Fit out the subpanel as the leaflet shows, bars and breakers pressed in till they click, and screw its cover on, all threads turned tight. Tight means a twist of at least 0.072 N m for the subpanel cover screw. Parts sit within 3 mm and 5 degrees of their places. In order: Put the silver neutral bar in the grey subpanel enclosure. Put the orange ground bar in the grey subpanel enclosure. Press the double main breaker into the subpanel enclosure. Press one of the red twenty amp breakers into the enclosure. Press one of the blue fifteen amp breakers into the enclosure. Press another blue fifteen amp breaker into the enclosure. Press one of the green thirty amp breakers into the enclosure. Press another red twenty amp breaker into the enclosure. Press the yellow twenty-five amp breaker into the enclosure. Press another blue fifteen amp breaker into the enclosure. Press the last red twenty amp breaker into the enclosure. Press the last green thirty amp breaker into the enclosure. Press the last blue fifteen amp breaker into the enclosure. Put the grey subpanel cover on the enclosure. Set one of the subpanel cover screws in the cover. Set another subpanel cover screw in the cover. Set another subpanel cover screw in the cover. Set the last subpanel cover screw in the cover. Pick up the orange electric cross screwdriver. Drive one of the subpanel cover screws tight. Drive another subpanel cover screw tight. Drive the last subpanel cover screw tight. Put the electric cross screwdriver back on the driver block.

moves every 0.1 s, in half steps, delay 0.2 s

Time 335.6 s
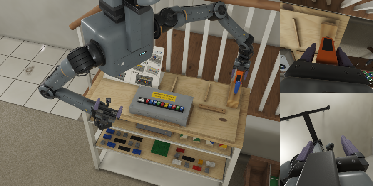C546 R458763480524408470593530481094e372796541 L650869631496599489594500466054e596747638

L499500502500500500490
L499500502500500500490
L499500502500500500490
hold
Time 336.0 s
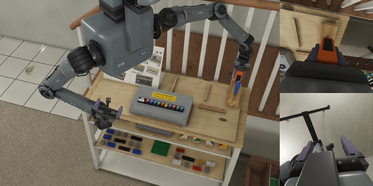C546 R458763480524408470593530481094e372796541 L650869631496599488594500466046e596747638

hold
L500500500
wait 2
L500474500
L500446500
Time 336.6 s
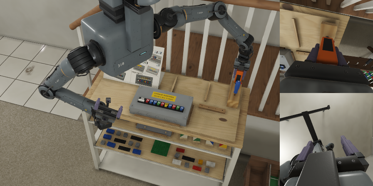C546 R458763480524408470593530481094e372796541 L650869631496599488594500466046e596747638

L502422501
L499410502
L490414498500506500500
L471430492500514500500
